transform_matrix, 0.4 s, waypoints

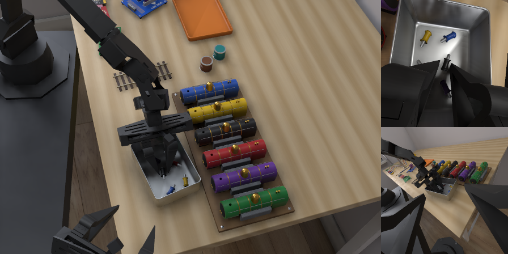R 334 -54 166, 49 79 -36, 83 -55 -6, 66. L 390 126 14, 12 -53 -84, -98 -22 0, 18. Camera 373 -317 836, 9 55 -83, 100 -9 5
right matrix: 0.246 0.834 0.494 0.334 0.270 -0.548 0.792 -0.054 0.931 -0.062 -0.360 0.166; gripper: 0.066
left matrix: 0.185 -0.976 0.117 0.390 -0.820 -0.219 -0.529 0.126 0.542 0.002 -0.841 0.014; gripper: 0.018

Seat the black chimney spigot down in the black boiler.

right matrix: 0.246 0.833 0.495 0.333 0.269 -0.550 0.791 -0.054 0.931 -0.062 -0.359 0.166
left matrix: 0.186 -0.975 0.118 0.390 -0.819 -0.220 -0.530 0.126 0.543 0.001 -0.840 0.014; gripper: 0.005
